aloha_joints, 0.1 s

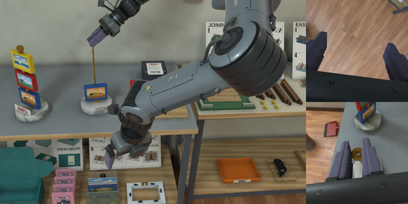R joints 38 57 -75 108 -7 -27 -112, 532 -180 324, 68 39 -62, 50 -87 0, 20. L joints -21 82 -27 116 -31 -14 -131, 287 373 243, 22 -27 -94, -78 -62 0, 94. Torso joints 714. Base. Camera 140 1102 953, 8 -82 -57, -99 -13 4
[-0.367, 1.438, -0.468, 2.033, -0.535, -0.241, -2.280, 1.00, 0.668, 0.998, -1.314, 1.880, -0.118, -0.475, -1.963, 0.22, 0.714, 0.000, 0.000, 0.000]

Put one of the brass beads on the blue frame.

[-0.366, 1.437, -0.468, 2.032, -0.536, -0.241, -2.280, 1.00, 0.659, 0.992, -1.319, 1.868, -0.103, -0.469, -1.974, 0.00, 0.714, 0.000, 0.000, 0.000]
